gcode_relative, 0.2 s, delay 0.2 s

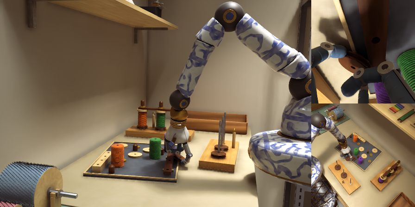R 496 -44 802, 8 -28 -96, 85 -48 21, 50, tips 0 -37 139, -18 -10 99, -35 21 148. Base. Camera 258 1121 1189, 27 -95 -14, -96 -27 2

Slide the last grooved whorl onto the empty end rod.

G91 G1 X-6.1 Y-9.0 Z25.1 A0.0 B0.0 C0.0 S34.8
